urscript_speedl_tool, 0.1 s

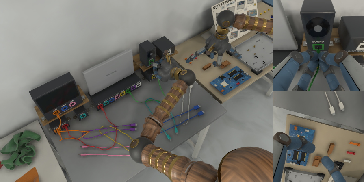R 387 987 945, 0 100 0, -6 0 100, 28, tips 0 -24 163, 145 0 158, 0 24 163, -146 0 157. L 66 1016 952, -48 46 74, 42 -62 66, 6, tips 0 13 179, 13 0 179, 1 -13 179, -13 1 179. Base. Camera 1184, -4 80 60, 100 5 0

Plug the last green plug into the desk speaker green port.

speedl(in_tool([0.000, 0.000, 0.000, 0.00, 0.00, 0.00]), a=5) # right
rq_move(219) # right
set_thumb([0.000, 0.000, 0.000]) # right
set_index([0.000, 0.000, 0.000]) # right
set_middle([0.000, 0.000, 0.000]) # right
set_ring([0.000, 0.000, 0.000]) # right
speedl(in_tool([0.000, 0.000, 0.000, 0.00, 0.00, 0.00]), a=5) # left
rq_move(255) # left
set_thumb([0.000, 0.000, 0.000]) # left
set_index([0.000, 0.000, 0.000]) # left
set_middle([0.000, 0.000, 0.000]) # left
set_ring([0.000, 0.000, 0.000]) # left
set_base([0.000, 0.000, 0.00])
